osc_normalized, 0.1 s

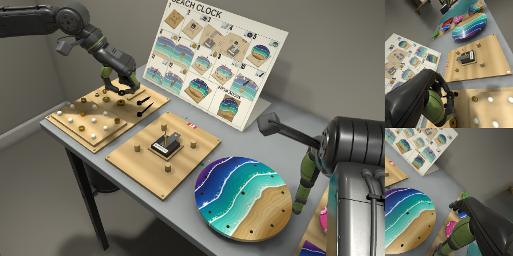R 578 -241 155, -1 0 -100, 91 41 -1, 96, tips 15 -12 123, 21 106 124, 4 106 125, -13 107 122, -28 104 102. L 469 269 88, 1 -1 -100, -70 72 -1, 8, tips 18 -30 107, 18 -61 108, 7 -45 65, -10 -42 58, -21 -41 52. Base. Camera 204 -349 571, 48 56 -68, 79 -61 6

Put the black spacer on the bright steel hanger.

[0.000, 0.000, 0.000, 0.000, 0.000, 0.000, -1.00, 0.000, 0.000, 0.000, 0.000, 0.000, 0.000, 0.000, 0.000, 0.000, 0.000, 0.000, 0.000, 0.000, 0.000, 0.000, 0.024, -0.147, -0.002, 0.003, 0.003, 0.007, 1.00, 0.000, 0.000, 0.000, 0.000, 0.000, 0.000, 0.000, 0.000, 0.000, 0.000, 0.000, 0.000, 0.000, 0.000, 0.000, 0.000, 0.000, 0.000]
